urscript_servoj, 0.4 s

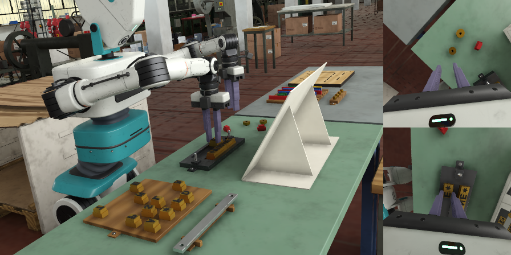R joints 104 -5 -99 83 -75 82 4, 390 98 26, 0 -1 -100, 99 -14 0, 24. L joints 105 75 -91 116 99 -100 -89, 381 354 73, 0 1 -100, 76 -66 -1, 38. Torso joints 288. Camera 908 -1158 496, -41 86 -30, 91 40 -10
servoj([1.8102, -0.0816, -1.7269, 1.4564, -1.3128, 1.4344, 0.0726]) # right
rq_move(207) # right
servoj([1.8252, 1.3009, -1.5930, 2.0173, 1.7285, -1.7487, -1.5565]) # left
rq_move(179) # left
set_torso([0.288])

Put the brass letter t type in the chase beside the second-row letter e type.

servoj([1.8087, -0.0824, -1.7278, 1.4566, -1.3142, 1.4311, 0.0751]) # right
rq_move(177) # right
